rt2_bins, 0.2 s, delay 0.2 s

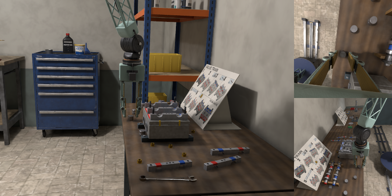R 576 -632 44, 0 0 -100, 0 -100 0, 48. Base. Camera -716 -543 427, 96 -13 -23, -12 -99 3

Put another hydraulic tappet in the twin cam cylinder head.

0 128 128 128 128 128 128 229 128 128 128
